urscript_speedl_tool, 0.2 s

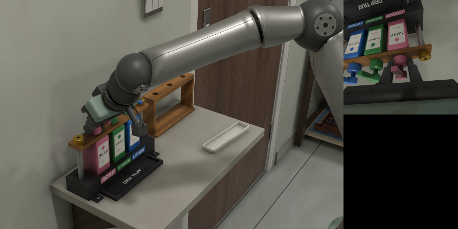R -161 583 961, -45 78 43, -70 0 -72, 29. Camera 742, 1 50 87, 100 -2 0

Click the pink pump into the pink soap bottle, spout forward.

speedl(in_tool([0.010, 0.000, 0.022, 0.00, 0.00, 0.00]), a=5)
rq_move(214)
